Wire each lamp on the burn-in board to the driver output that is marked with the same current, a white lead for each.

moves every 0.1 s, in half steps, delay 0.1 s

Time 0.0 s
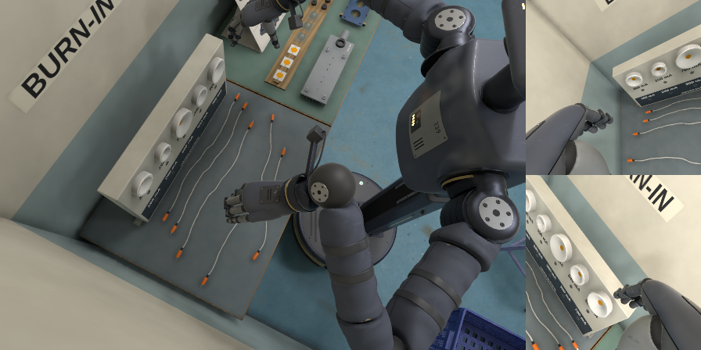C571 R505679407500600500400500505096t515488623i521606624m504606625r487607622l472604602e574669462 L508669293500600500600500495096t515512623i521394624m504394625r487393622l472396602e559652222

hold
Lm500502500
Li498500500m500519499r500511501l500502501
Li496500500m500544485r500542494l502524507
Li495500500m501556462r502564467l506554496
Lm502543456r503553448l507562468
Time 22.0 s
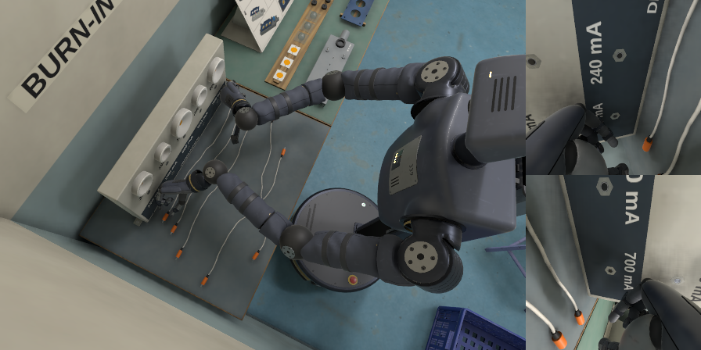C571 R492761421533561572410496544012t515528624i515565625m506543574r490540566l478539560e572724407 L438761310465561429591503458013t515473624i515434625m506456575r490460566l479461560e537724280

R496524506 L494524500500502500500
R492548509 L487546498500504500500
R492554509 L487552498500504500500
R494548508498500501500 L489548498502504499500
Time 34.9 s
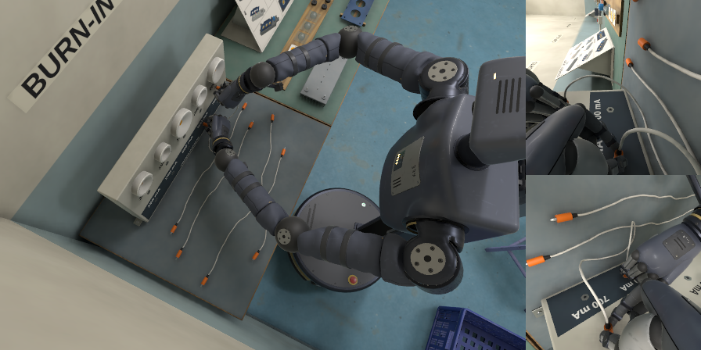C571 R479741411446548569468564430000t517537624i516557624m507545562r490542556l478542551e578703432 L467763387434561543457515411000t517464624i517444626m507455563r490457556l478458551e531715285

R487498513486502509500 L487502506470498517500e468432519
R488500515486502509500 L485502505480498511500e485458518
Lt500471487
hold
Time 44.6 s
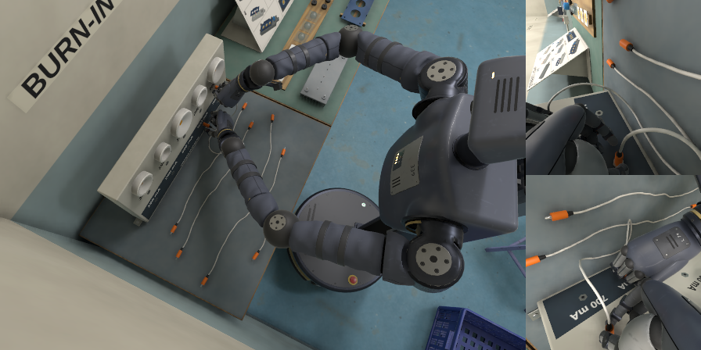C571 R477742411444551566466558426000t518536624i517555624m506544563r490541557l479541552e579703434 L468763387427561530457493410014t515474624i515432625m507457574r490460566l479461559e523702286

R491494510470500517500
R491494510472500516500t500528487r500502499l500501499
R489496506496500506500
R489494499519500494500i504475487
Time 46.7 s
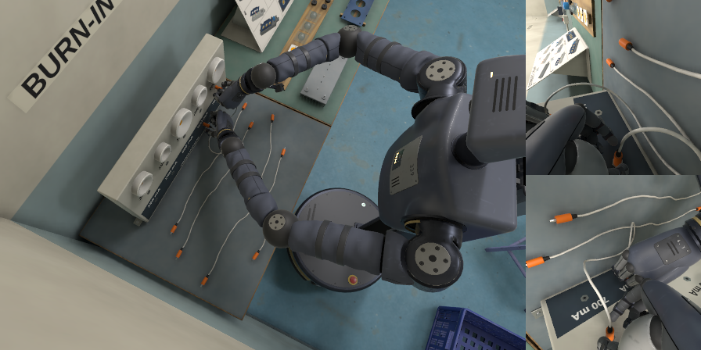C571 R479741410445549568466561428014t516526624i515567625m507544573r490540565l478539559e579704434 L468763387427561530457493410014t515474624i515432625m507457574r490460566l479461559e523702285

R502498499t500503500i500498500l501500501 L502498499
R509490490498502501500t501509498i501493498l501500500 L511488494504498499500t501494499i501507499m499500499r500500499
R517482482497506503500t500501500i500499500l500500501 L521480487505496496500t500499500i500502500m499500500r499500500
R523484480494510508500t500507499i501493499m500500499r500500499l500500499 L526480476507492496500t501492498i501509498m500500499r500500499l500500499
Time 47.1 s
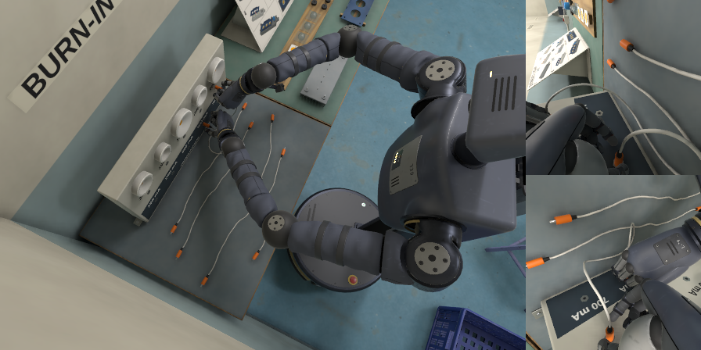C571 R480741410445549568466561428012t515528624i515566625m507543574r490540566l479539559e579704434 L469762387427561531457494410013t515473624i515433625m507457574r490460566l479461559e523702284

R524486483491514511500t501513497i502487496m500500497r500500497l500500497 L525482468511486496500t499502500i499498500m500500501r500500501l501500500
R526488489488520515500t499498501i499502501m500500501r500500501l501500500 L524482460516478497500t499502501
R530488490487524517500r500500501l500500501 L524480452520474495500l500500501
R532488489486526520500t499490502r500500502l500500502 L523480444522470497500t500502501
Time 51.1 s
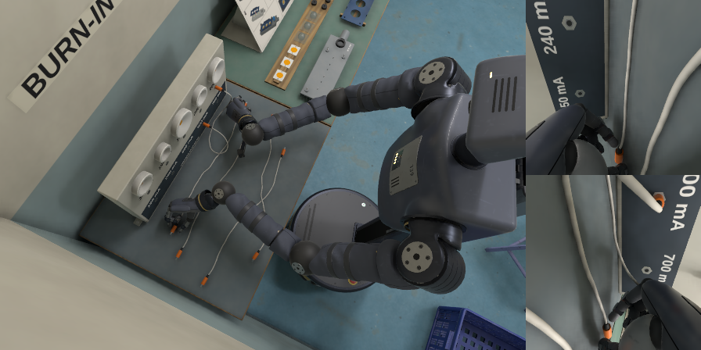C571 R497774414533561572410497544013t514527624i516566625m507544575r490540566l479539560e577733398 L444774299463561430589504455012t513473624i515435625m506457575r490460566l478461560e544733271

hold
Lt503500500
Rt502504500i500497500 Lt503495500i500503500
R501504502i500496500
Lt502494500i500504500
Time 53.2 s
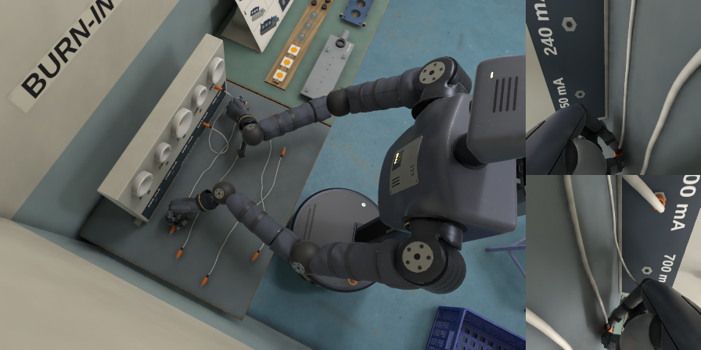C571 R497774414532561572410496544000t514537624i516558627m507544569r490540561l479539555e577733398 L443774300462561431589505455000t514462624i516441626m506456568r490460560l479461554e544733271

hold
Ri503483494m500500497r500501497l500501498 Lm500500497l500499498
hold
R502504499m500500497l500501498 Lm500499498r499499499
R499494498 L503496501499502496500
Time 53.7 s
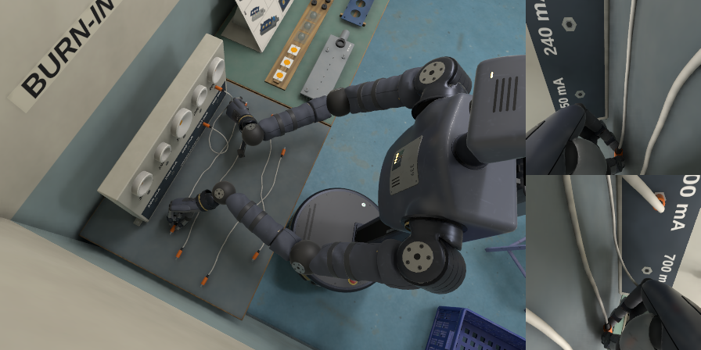C571 R497774414532561572410496544000t514537624i516558627m507544566r490541557l479540553e577733398 L443774300462561431589505455000t514462624i516441626m506456564r490459557l479460552e544733271

R498484494499496496500m500501498r499501499l500501499 L504486505498504494500m500499499l500499499
R496472489500490494500t502512496i503485495m500501498 L506478511496508493500t502489496i501513496r500499499
R497468484501486491500t501508498i502489497r499502499 L509476514491514492500t502493498i501509497
R495466480500480487500t501507498i501491497m500500501r500501500e498490518 L515478518488520489500t502494498i501507498m500500501r500499500l500500501
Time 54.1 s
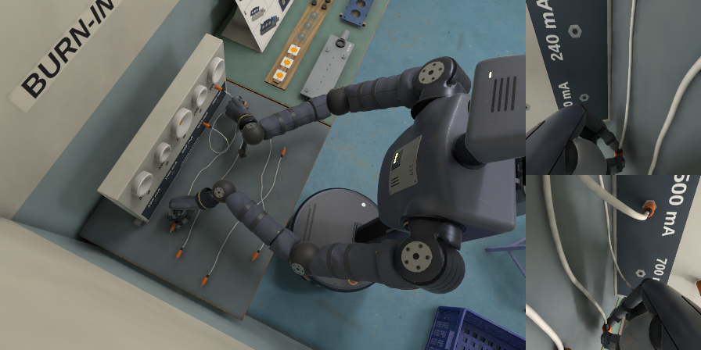C571 R496770412531560573408500539000t515536625i517557627m507545563r490542556l478541551e577733398 L444771301461561431587499451000t514462624i516441626m506455563r490458556l478459551e544733270

R494466477501474485500r500500501l500500501 L516482522485524486500i501507498m500501502r500500501
R494466477502472482500t501509498i501490497m500500503r500500502 L516484522482528485500t501493498r500500502l501500502
R495468474502472482500 L516484522482528485500
R495466474502472482500 L517484524481528487500
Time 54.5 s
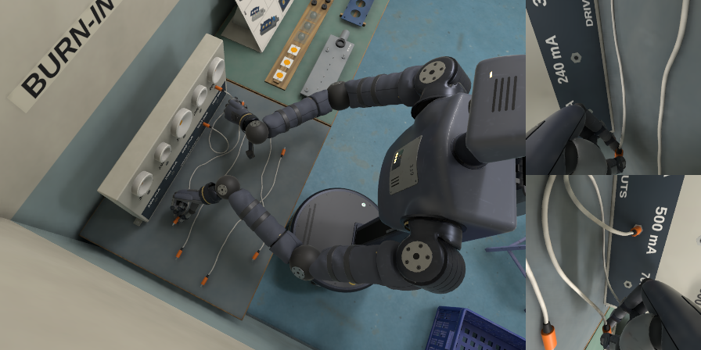C571 R495762407523556580403511521001t514535625i516557626m507545565r490542558l478541552e577731402 L448767306454557432575484436000t515463625i516441626m506456565r490458558l478459552e544733268

R495466474502472482500 L517482526481528487500
R494466475502470482500 L517484524481528487500
R495466474502470482500 L517484524482528489500
R495464474505470484500 L517484526482530489500
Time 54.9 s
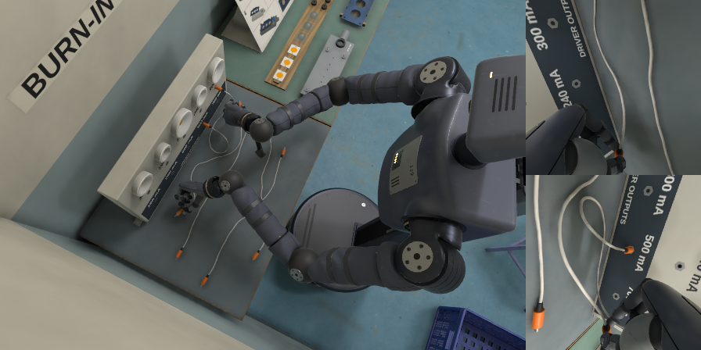C571 R493755402512552585403524499001t514535625i516557627m507545566r490542558l478541552e576729405 L451763312444551435558468425000t515463625i516441626m506456565r490458558l479459553e543732266

R495462472505470484500 L517484526482532491500
R493462473504468486500 L515486525485532494500
R493462473504468488500 L514486523490530495500
R494466475504468488500 L513486525492532496500
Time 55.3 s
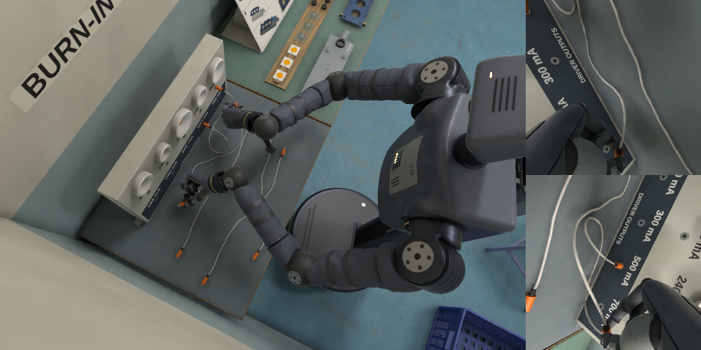C571 R491746396497548588409535477001t514535625i516557627m507545566r490542558l478541552e575726408 L454760317432547443537455419000t515463625i516441626m506456565r490458558l479459553e541731263

R492468475502468489500 L511488526495532497500e490488476
R490468476501468491500 L508490525497532499500t499493498m500500501
R488470477502468493500 L504490524499532498500
R485474480500466494500 L502492525503534497500
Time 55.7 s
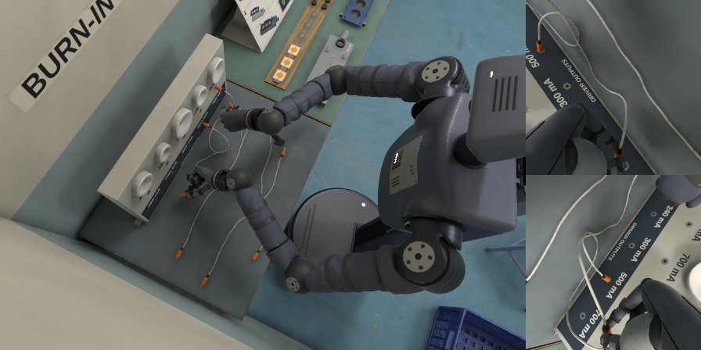C571 R489739390479547586420543457001t514535625i516557627m507545566r490542558l478541552e573722411 L456757324421547460515452414000t514463625i516441626m506456565r490458558l479459553e539729259

R482478483499466492500 L499492523505534496500t501492498i502508498
R478482484499468492500m500499500l501500501 L498496524507534496500i501507498
R472486486498468494500 L494498525506532494500t501493498
R469492489498468494500 L489502525506532494500t501492497i501508497
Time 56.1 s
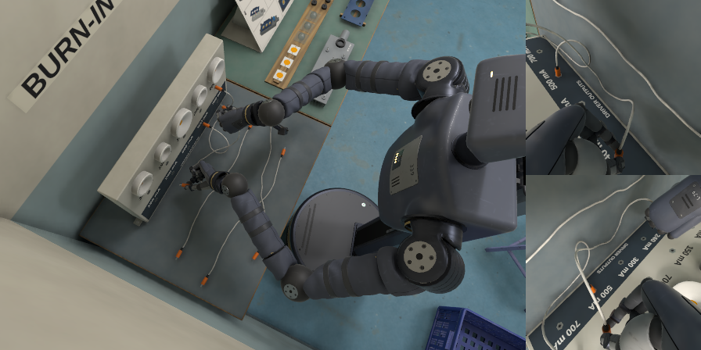C571 R483735386461549578436547439001t514535625i516557627m507544566r490542558l478541553e572719414 L455756330415550483491455411000t514463625i516441626m506456566r490458558l479459553e537726254

R468494492497468492500 L487502525504532494500t501493498
R468500494497472492500 L486502522504528492500t501492498
R469502496498476494500t501511497i501488496 L487502519504524492500t501493498i501507498
R475504496500480494500t501509497i501490497m500501499r500500499l500500499 L491504516501520496500t501492498
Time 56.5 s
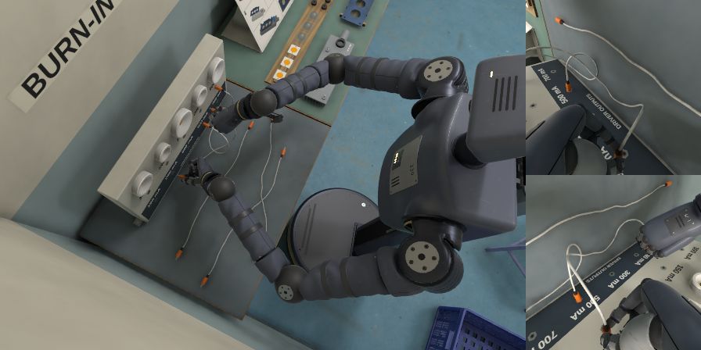C571 R476734384447552567454549426000t514535625i516557627m507544566r490542558l478541553e570715416 L452757336416555503470459414000t513463625i516442626m506456566r490458558l479459553e532721253

R482502498501484496500 L492502513499514498500
R491502499 L496500508499508498500
Rm500500501r500500501l501500501
R500500500
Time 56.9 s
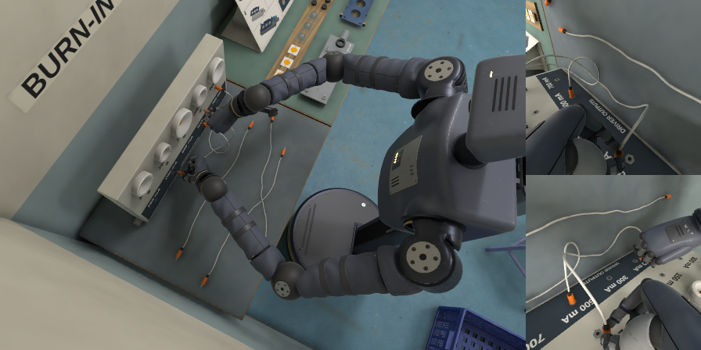C571 R472735383442553562463550422001t514535625i516557627m507545565r490542558l478541552e568713417 L451757339418556511461459417000t513463625i516441626m506456566r490458558l479459553e530718255

hold
R500500500 L499502498
R498510501507498496500 L496510499492500503500
R495520504515498493500 L494520502485500507500
R493524504518500492500 L494524502482500508500
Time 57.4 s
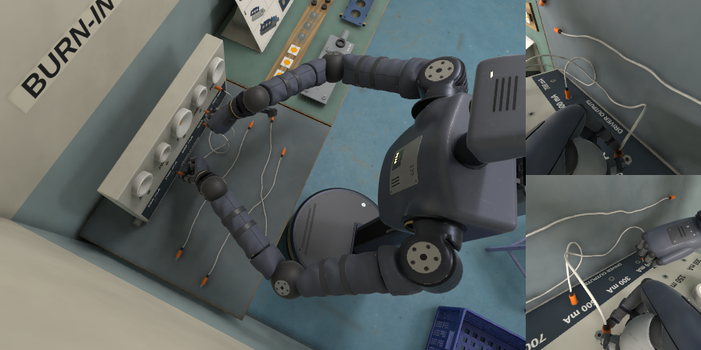C571 R472736383443552563464554423001t514535625i516557627m507545566r490542559l479541553e568713416 L450759339417555509462455419000t513463625i516441626m506456566r490458558l479459553e530718256

R493524504520500491500 L492524503482500508500
R495518504516500492500 L494518502484500510500
R497510503513500494500 L494510502487500506500
R494504502 L495504504492500503500
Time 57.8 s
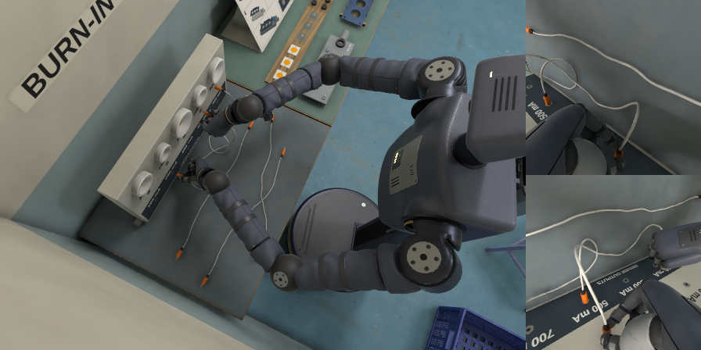C571 R470741385446547570468565431001t514535625i516557627m507545566r490542559l479541553e565712413 L449763339414550502465443426000t513463625i516441626m506456566r490458558l479459553e529718260

R492502503 L494502502
R493500504 L494502502
R492498503 L493498504t502492498
R495500504 L493498504
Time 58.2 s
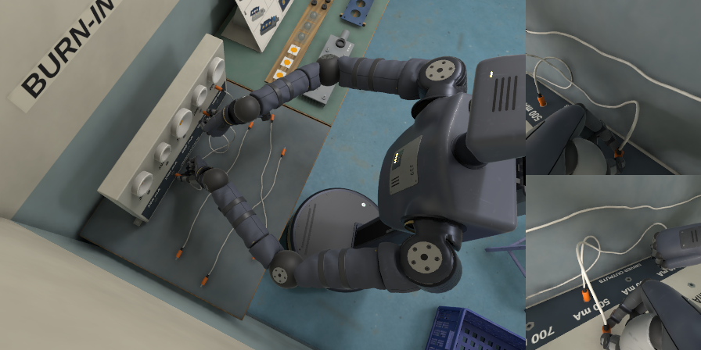C571 R469741385446546571468567433001t514535625i516557627m507545566r490542559l479541553e563711412 L447764339413550501465441427000t513463625i516441626m506456566r490458558l479459553e529717262

R495500504 L492500503
hold
L496500501t501490497i501509498
Rt500510497i502488496m500500499r500500499l500500499 Lt501489496i501510497m500499498r500500499l500500499
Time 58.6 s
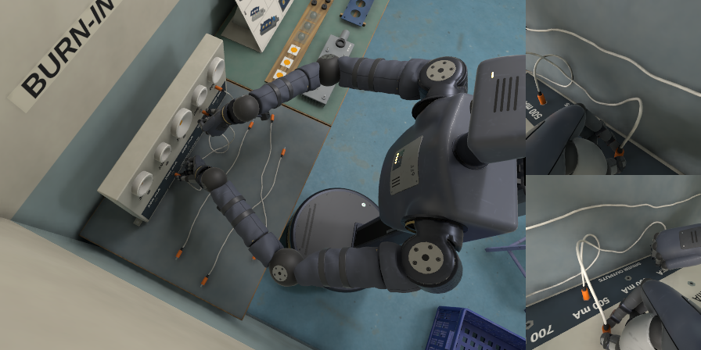C571 R468741386446546571468567433001t515535625i516557627m507545566r490542559l479541553e563711411 L447763340413550501465441427000t515463625i516441626m506456566r490458558l479459553e528716264

Rt500512496i502487495m500500498r500500498 Lt501488496i501511496r500499498
R497500503t500515495i503483494 Lt501484494i502515494
Rt501523491i504477490 L496500501t502477490i504522490
R494500502t502528489i505472487l500501499 L494500502t503474489i505525489
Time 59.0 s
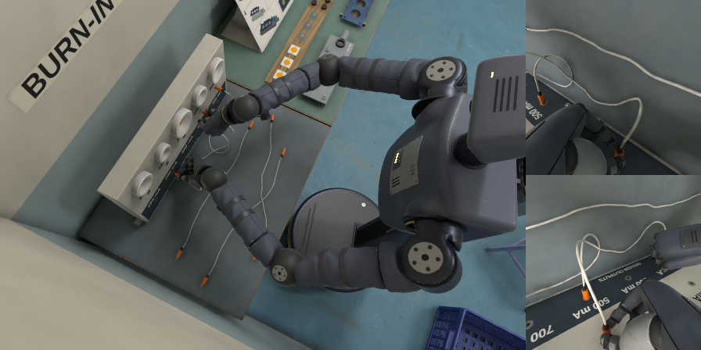C571 R468741386446546571468567433000t515535625i516556626m507545564r490542557l478541552e563711411 L447763340413550501465441427000t515462624i516442626m507455564r490457557l478459552e528716264

R493500504492500503500m500500499r500501499 L492502503508500497500m500500499
R492500507487500506500t503527489i504472486 L492502503515500493500l500499499
R492500509484500508500 L490500501516500492500
R491500510484500508500 L488500502516500492500
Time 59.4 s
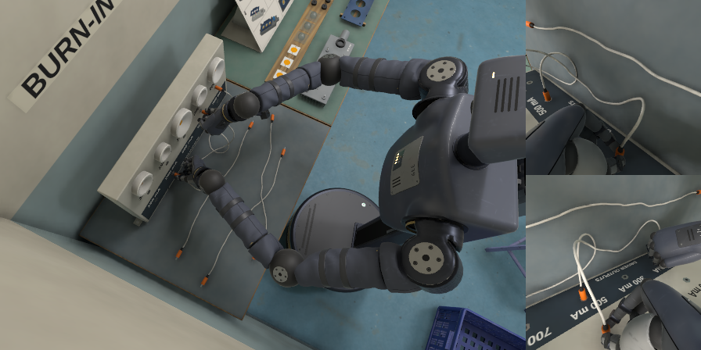C571 R468740386445549568466561429000t514536625i517555626m507545563r490543557l478542551e564711412 L446763340415552504464448423000t515462624i516442625m507455563r490457556l478458551e528717263

R491500511484500508500 L487500500516500492500
R491500510484500508500 L487500500517500494500
R492502509489500506500 L488502502511500496500
hold
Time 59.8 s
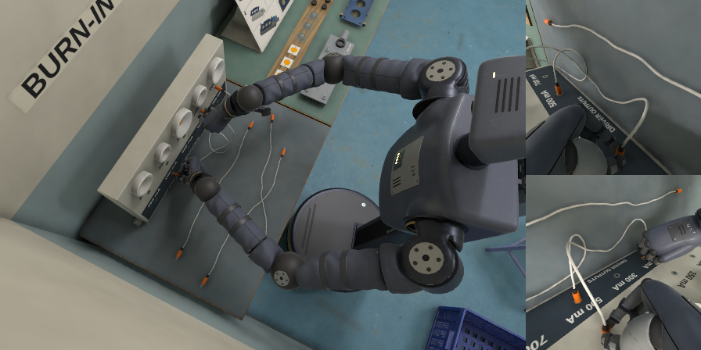C571 R468740386442554562463551422000t514536625i517555626m507545563r490543557l478542551e567713415 L446763340418556511461459418000t516461624i516442625m507455563r490457556l478458551e529717262

Lt501475489
Rt505527489r500500499
Rt503521492i503479491 Lt500481492i503519492
R495502504t501507498i501493498r500500499 L494502502t500493498i501507498
R498500501t500499500i500501500r500500501 L498502501t500501500i500499500
Rt500498500i500502500 L500502500t500502500i500498500
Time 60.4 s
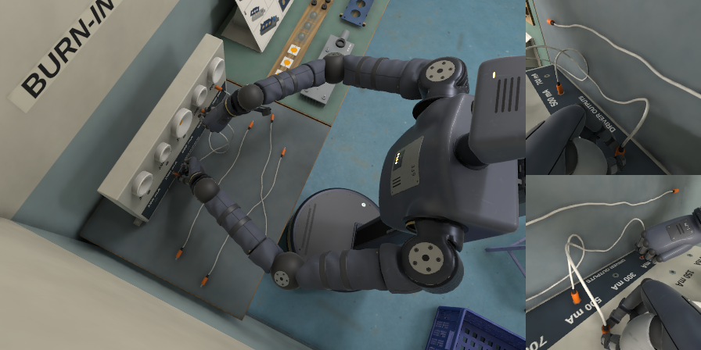C571 R468740386442554561463550421000t514535625i517555626m507545563r490543556l478542551e568713416 L446763340418556511461459417000t515462624i516442625m507455563r490457556l478458551e529717261

R500502500t500497500i500503500 Lt500503500i500497500
R504506499t500496500i500504500 L504502499t500504500i499496500
R508508499t501490500i499512499m500500502r500499502l501498502 L506502500t500510500i499491500m500502503r500502503l501502502
Rt501492500i498509499m500499507r500497504l500499503 L506502498i499494500m500501504r500501503l500501503
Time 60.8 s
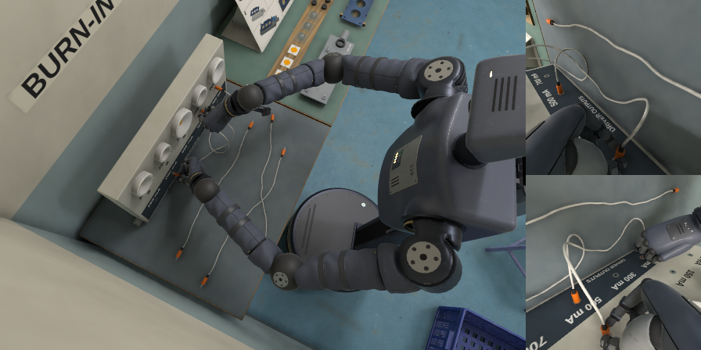C571 R468741386442554561463550422005t514532625i517559626m507545563r490543557l478542551e568713416 L446763340418556511461460417004t515466625i516439626m507455563r490457556l478458551e529718260

Rt501496499m500499505r500499504l501498505 Lt500506500m500501508r500502507l501502506
R500500500m499500506l500499503 L500500500l500501503
Rr500500502l500500502 Lm500500503r500500504
Rt500506500i500495500m499500505r500499505l500499504 Lt500494500i501505500m500500504r500501504l500501504
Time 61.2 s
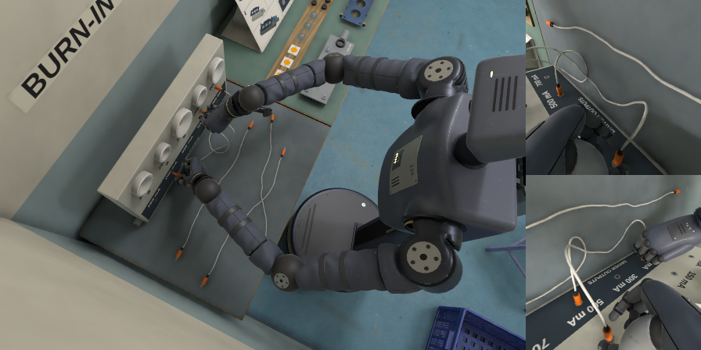C571 R468741386442554561463550422015t515526624i515568626m507544569r490541561l479540556e569714416 L446764340418556511461460417014t515474625i515432626m507457570r490459562l479460556e530718260

R503500503t500504501 L500502500i501506500
R504500505i500494500m500500503 L499504498t500494500i501506500
Rt500504500i500494500 Lt500495500i500506500
Rt500505500i500494500 Lt500495500i500506500
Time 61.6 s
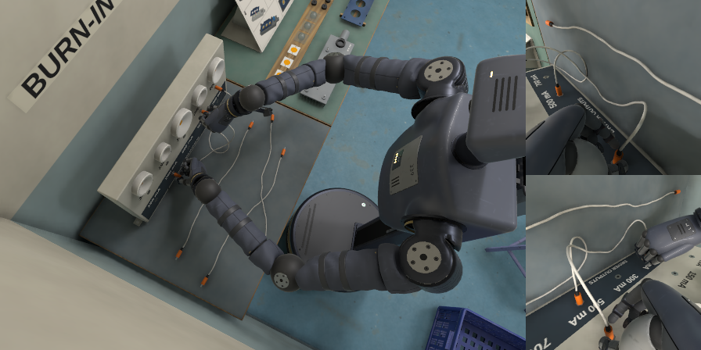C571 R469741387442554561463550422009t515530625i515563626m506544574r490540566l478539560e569714416 L446764340418556511461459417006t515468625i516438626m507457574r490460566l478461560e530718260

Rt500506500i501494500 L500500500t500495500i501506500
Rt500505500i501494500 Lt500500499i501506500
Rt500501499i500497499 Lt500493497i501508497r500499499l500500499
Rt501512496i502487495m500500498r500500499l501501499 Lt502481493i503519492m500500497r500500497l501500498
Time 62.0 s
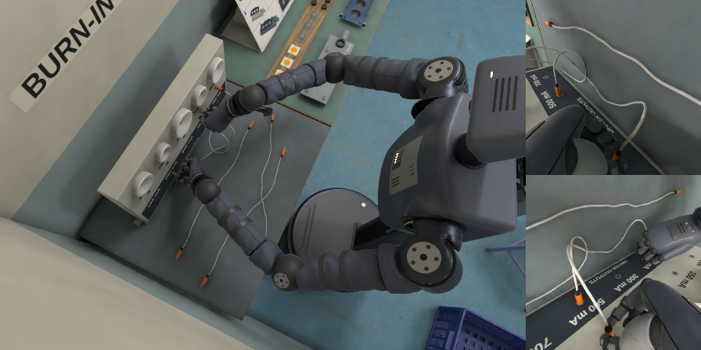C571 R469741387442554561463550422002t515534625i516558626m506544574r490540566l478539560e569714416 L446764340418556511461460417002t515466625i516442627m507457574r490460566l478461560e530718260

R497500499t502523490i504477489m500500497r500500497l501500497 L498498501t503469487i505527486l501500497
Rt504531486i506470485 L499494503t504468486i506528485m500500497r500500497
R496498501i505472485m500500497r500500497l501500497 L497494503i506528485m500500497r500500497l501500497
R493500504i505471485m500500497r500500497l501500497 L493496504m500500497r500500497
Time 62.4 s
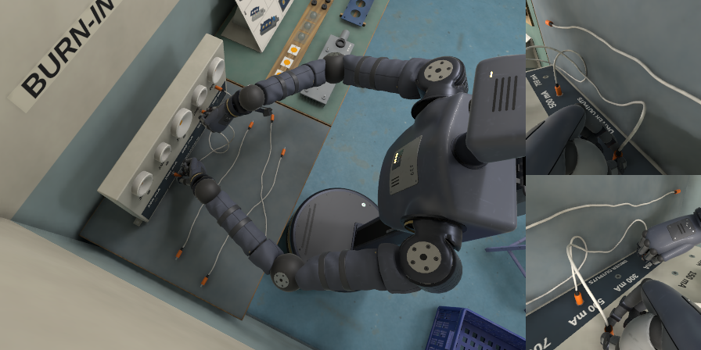C571 R468741387442554561463550422000t515536624i517556625m506544572r490540564l479539557e569714416 L446764340418556511461460417000t515465624i516444625m507457571r490460563l479461557e529718260

R492500507m500500497 L489498504m500500497r500500497l501499498
R490500508502500499500m500500497r500500497l500500498 L487498504498500501500m500500497r500500497l500500498
R488502508515500493500m500500497r500500497l500500498 L487500506485500507500
R485502507528500488500 L488500508474500515500m500500497r500499497l500500498
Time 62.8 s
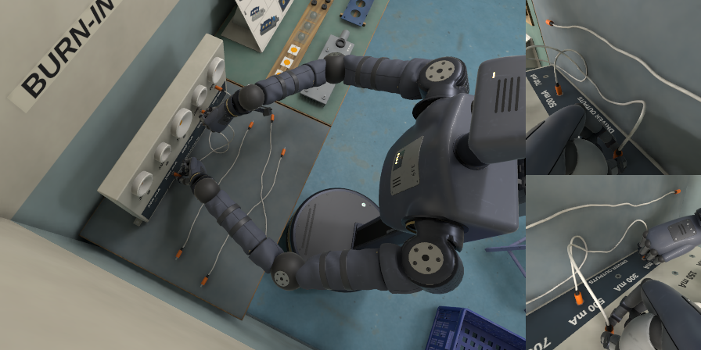C571 R468741387442554561464550422000t515536624i516556625m506544569r490540561l479539555e568714416 L446764340418557511461459418000t516464624i516444625m507456568r491460560l479461554e529717262

R485502505533500487500m500500497r500501497l500501498 L486500509468500517500
R485502507533502485500 L486500509468500517500i506529485m500500497
R485504507533502485500 L486500509468500517500t502470486m500499498r499499499l500499499
R484504508530500488500m500501497r499501499l500501499 L485500507472500516500
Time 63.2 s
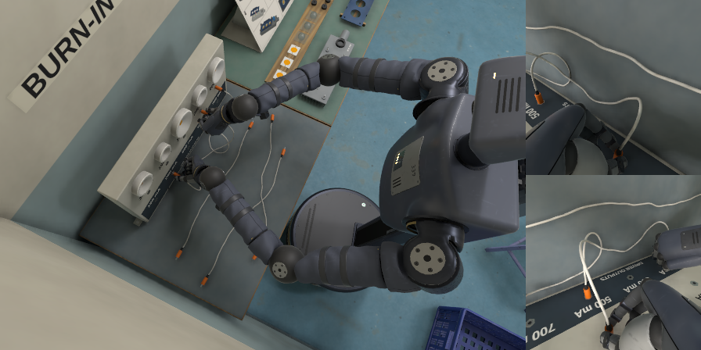C571 R468741387448545572470570435000t516536624i516556625m506544565r491541557l479540552e562710410 L446764340413549499466438429000t517464624i516444625m507456565r491459557l479461552e528715266

R485500511508500497500 L484498508495500504500
R488498515482500510500 L482496504520500491500m500499499r500499499l500499499
R489498516470500517500t501529487r500502499l500501499 L482496502532500487500
R487498517466500518500e529508537 L482496504533500487500
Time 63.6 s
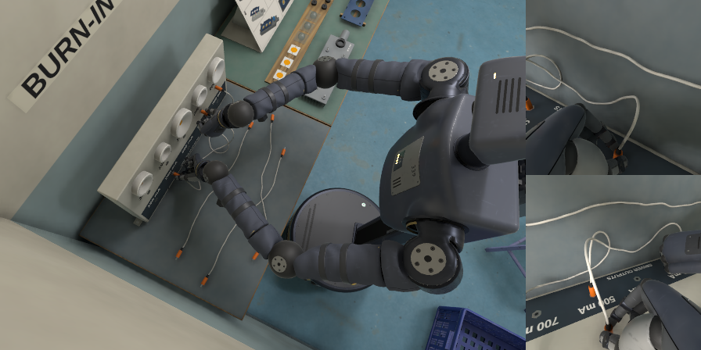C571 R468741386449542575472574439000t517536624i516556625m506545563r490542557l478541551e560709409 L445764340412547497467434432000t518464624i516444625m507455563r490459557l479459552e527715268

R487496517466500518500 L482494504533500487500
R487496517468502517500 L482496502535500486500
R487498517470502517500 L482496502533500487500
R490500514475500513500 L482496502528500490500
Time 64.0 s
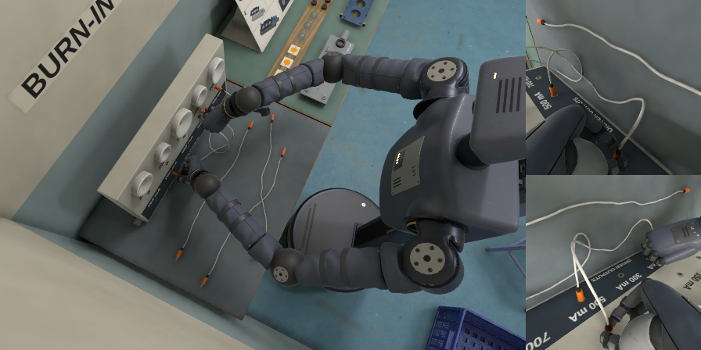C571 R467741387443553563464552423000t516536624i516556625m506545563r490543556l478542550e567712416 L445764340418556509461457419000t518464624i516444625m507454563r490458556l478459551e528716263

R489500512495500504500 L484498503506500500500t500470486r500499499l500499500
R489500510515500495500 L489500504486500509500
R490500508515502495500 L489498504486500509500
R491500510
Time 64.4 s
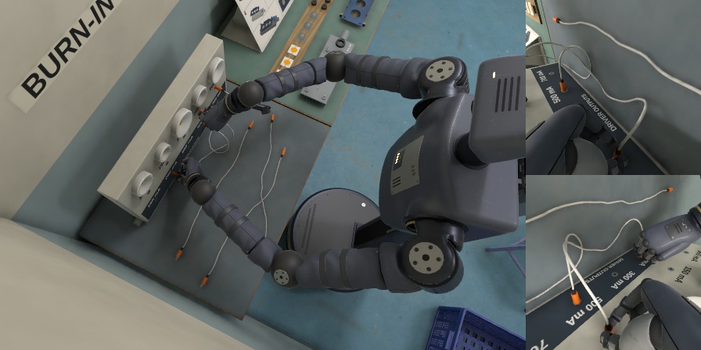C571 R467741387441555559463547420000t516536624i516556625m506545563r490543556l478542550e568713417 L445764341419557513460462417000t517464624i516444625m507454563r490457556l478458551e528717263

L489498504
R491500511
Rt501522491i505477489 Lt500477491i504523489
R496500506t500508498i501492498 L494500502t500492497i502508497
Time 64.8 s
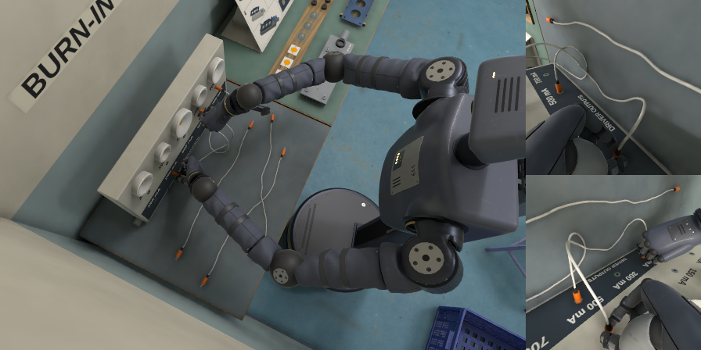C571 R467741387442554561463549421000t516536624i516556625m506545563r490543556l478542550e568712416 L444764341418557511460460417000t517464624i516444625m507454563r490457556l478458551e528716263

R499500503t500499500i500501500 L498500501t500501500i500499500
R499500503t500498500i500502500 Lt500502500i499498500
R500500500t500497500i500503500 L500502500t500503500i499497500
R504500499t500496500i499504500 L506500500t500504500i499497500
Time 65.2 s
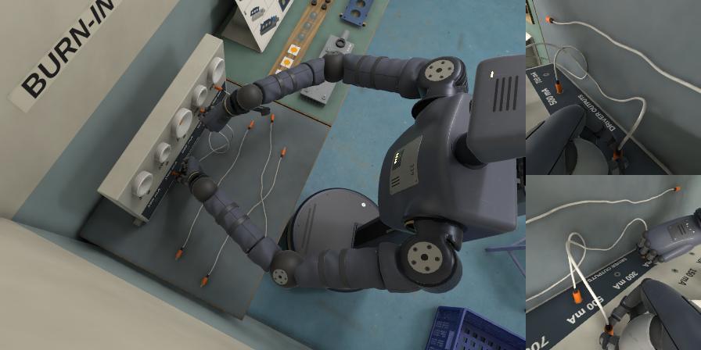C571 R467741387442554561463550422003t516534624i516558626m506545562r490543556l478542550e568713416 L444764341418556511461460417003t517466624i517442626m507454563r490457556l478458551e529717262

R507502496t500492500i499509499m500499505r500498504l500499504 L510498499t499509500i499491500m500502504r500502504l501502503
Rt499494500m500498507r500499503l500499503 L508500497t498507500i499492500m500503505r500501503l500501503
Ri500505500m500499504r500498507l501498506 Lt498504500m500501505r500502507l500501504
Rm500499506r500500504l500499503 Lm500500503r500501504l500501502
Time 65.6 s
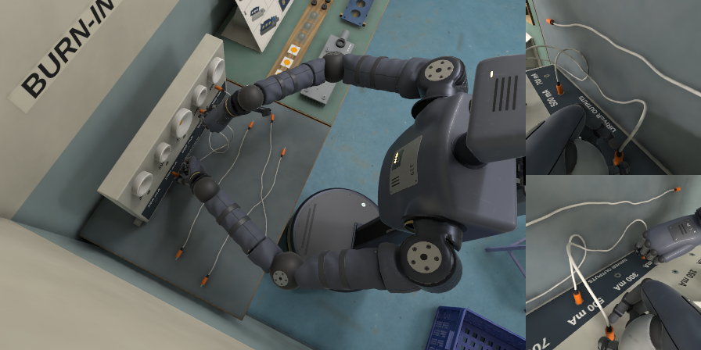C571 R468741387442554562462550422013t516528624i515566625m506544566r490542559l478541553e568713416 L446763340418556511461460417013t516473624i515434626m507456566r490459558l478459553e529717261

Rm500500505r500500504 Lm500500502l501503504
R502498499t500501500m500500506r500499504l500499504 L502498499t500498500i500502499m499500506r500500504l501502505
R509490490i500498500m500500502r500500502l501500502 L512488498500498500500i500502500m499500503r500500502l500499503
R520482483499504503500m500500502r500500502 L523482494500496500500r500500502l500500501
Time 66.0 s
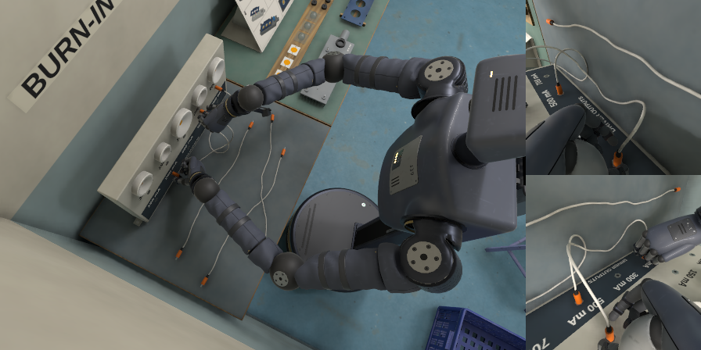C571 R468741387442554562463550422014t515526624i515568626m506543573r490541564l478539557e568713416 L446764340418556511461460417014t515474624i515432626m507457570r490460563l479462557e529717261

R528480482496512506500r500500501l501500501 L529480486503488501500m500500502r500500502l500500501
R533482485493520511500r500499501 L532480476507480502500
R536486488492528513500 L532482470510474503500
R540488488491532516500 L533482466510470503500
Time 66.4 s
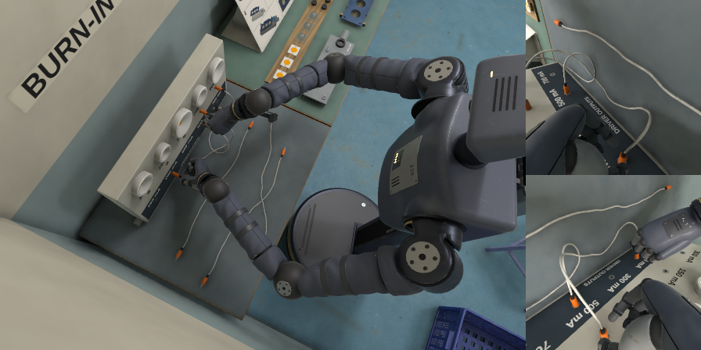C571 R473737383445553565454545424012t515527624i516566626m506543574r490541566l479539559e570715416 L452760337417555505469461413012t515472624i515434626m506457573r490460566l479461560e532721254

R540488488491532516500 L533484466510468503500
R539490489491532516500 L530484463510466505500
R537492492491532518500 L528484463510466505500
R535496492491532518500 L523486463510466503500
